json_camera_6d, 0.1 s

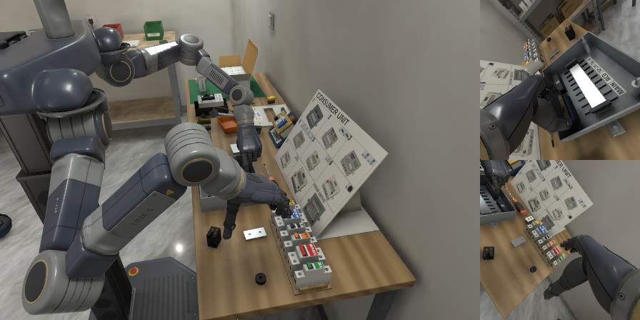R 25 117 596, 4 83 56, 81 -35 46, 96, tips 15 -12 123, 21 106 124, 4 106 125, -13 107 122, -28 104 102. L 18 20 1048, 4 83 56, -16 -55 82, 36, tips 16 -10 124, 16 -77 125, 6 -45 63, -11 -43 56, -22 -42 51. Base. Camera 656, -4 -83 -56
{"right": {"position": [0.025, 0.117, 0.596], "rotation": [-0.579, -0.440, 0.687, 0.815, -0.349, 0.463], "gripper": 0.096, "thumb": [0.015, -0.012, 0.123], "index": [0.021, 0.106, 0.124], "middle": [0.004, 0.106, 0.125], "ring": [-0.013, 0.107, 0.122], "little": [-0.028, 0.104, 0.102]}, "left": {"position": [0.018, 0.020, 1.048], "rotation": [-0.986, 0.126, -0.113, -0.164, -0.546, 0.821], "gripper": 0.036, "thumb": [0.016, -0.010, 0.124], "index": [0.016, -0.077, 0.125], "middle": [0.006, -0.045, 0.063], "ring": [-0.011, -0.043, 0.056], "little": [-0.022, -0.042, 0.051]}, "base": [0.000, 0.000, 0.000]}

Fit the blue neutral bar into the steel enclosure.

{"right": {"position": [0.026, 0.117, 0.596], "rotation": [-0.579, -0.439, 0.687, 0.815, -0.348, 0.464], "gripper": 0.096, "thumb": [0.015, -0.012, 0.123], "index": [0.021, 0.106, 0.124], "middle": [0.004, 0.106, 0.125], "ring": [-0.013, 0.107, 0.122], "little": [-0.028, 0.104, 0.102]}, "left": {"position": [0.019, 0.017, 1.048], "rotation": [-0.986, 0.123, -0.114, -0.164, -0.549, 0.820], "gripper": 0.021, "thumb": [0.017, -0.034, 0.121], "index": [0.017, -0.057, 0.121], "middle": [0.006, -0.045, 0.063], "ring": [-0.011, -0.043, 0.056], "little": [-0.022, -0.042, 0.051]}, "base": [0.000, 0.000, 0.000]}
